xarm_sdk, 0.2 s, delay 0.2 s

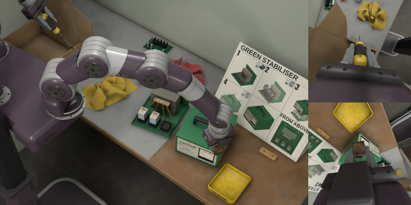R 367 -583 1001, 20 8 -98, -86 48 -14, 34. L 378 254 1100, 29 -41 -87, -95 -22 -21, 33. Base. Camera -496 -1006 2313, 51 41 -76, 63 -78 0
right.set_servo_cartesian([366.9, -582.9, 1000.7, -171.9, 9.7, -117.8])
right.set_gripper_position(308)
left.set_servo_cartesian([377.9, 253.8, 1099.5, -166.3, -27.1, -83.0])
left.set_gripper_position(298)
base.move(0.0, 0.0, 0.0)

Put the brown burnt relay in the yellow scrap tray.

right.set_servo_cartesian([361.6, -619.0, 966.7, -170.4, 17.9, -146.2])
right.set_gripper_position(0)
left.set_servo_cartesian([377.6, 253.9, 1099.6, -166.3, -27.2, -83.0])
left.set_gripper_position(0)
